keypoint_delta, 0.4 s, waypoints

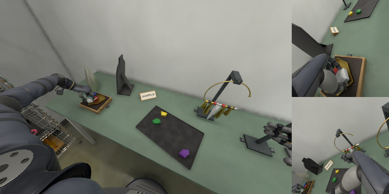R 354 262 100, -83 28 49, 54 16 83, 96, tips 15 -12 123, 21 106 124, 4 106 125, -13 107 122, -28 104 102. L -426 528 513, 0 100 1, -94 0 -34, 21, tips 15 -22 125, 15 -72 125, 7 -44 67, -10 -42 59, -21 -40 54. Base. Camera 618, 0 70 71, 100 0 0

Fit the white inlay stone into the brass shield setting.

R500500500t500500500 L500516500514499507487499497t500493499i501506499m500500501r500500500l501500500
